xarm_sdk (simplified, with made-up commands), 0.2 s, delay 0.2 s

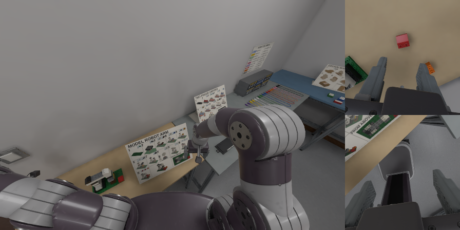R 325 -128 268, 0 0 -100, 0 -100 0, 94. L 150 662 152, 1 -1 -100, 24 97 -1, 49. Base. Camera 23 2 872, 72 -1 -69, -1 -100 0
right.set_servo_cartesian([324.8, -128.0, 267.9, 180.0, 0.1, 0.0])
right.set_gripper_position(850)
left.set_servo_cartesian([149.9, 661.9, 151.7, -179.7, 0.4, 166.4])
left.set_gripper_position(447)
base.move(0.0, 0.0, 0.0)

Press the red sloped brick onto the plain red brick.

right.set_servo_cartesian([324.8, -127.8, 267.9, 180.0, 0.1, 0.0])
left.set_servo_cartesian([150.2, 662.3, 73.8, -180.1, 0.2, 183.5])
base.move(-0.1, -0.1, 0.0)
